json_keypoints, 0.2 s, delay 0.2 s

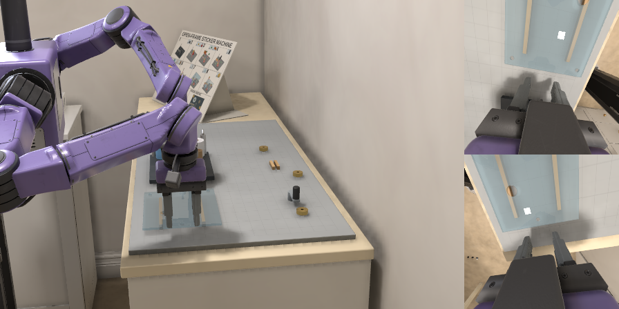R 372 -450 56, 1 9 -100, 99 -10 0, 44. L 399 -199 57, -1 -9 -100, -100 10 0, 44. Base. Camera 230 -1585 574, 20 93 -32, 98 -22 -2
{"right": {"points": [371.3, -461.0, 175.6, 340.7, -446.6, 56.1, 404.0, -453.1, 56.1]}, "left": {"points": [399.6, -188.4, 176.1, 367.0, -195.6, 56.5, 430.5, -201.9, 56.6]}, "base": [0.0, 0.0, 0.000]}

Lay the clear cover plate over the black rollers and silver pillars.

{"right": {"points": [353.8, -458.2, 176.6, 323.2, -444.6, 57.1, 386.4, -451.6, 57.0]}, "left": {"points": [383.6, -187.4, 176.9, 351.0, -194.6, 57.3, 414.5, -201.0, 57.4]}}
